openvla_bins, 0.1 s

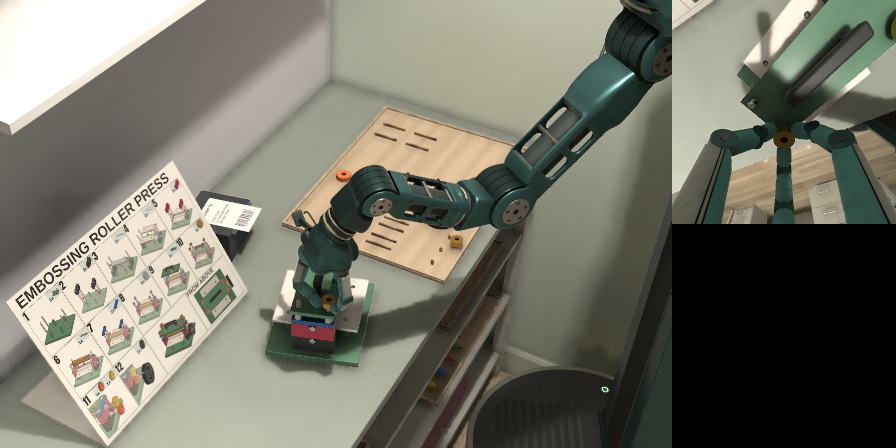R -13 129 1636, -1 77 64, 100 -5 7, 21, tips 0 -18 152, 16 9 152, -16 9 152. Base. Camera 1303, 1 -76 -65

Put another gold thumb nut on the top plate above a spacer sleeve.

128 129 129 128 128 128 9 128 128 128 128 128 128 128 128 128 128 128 128
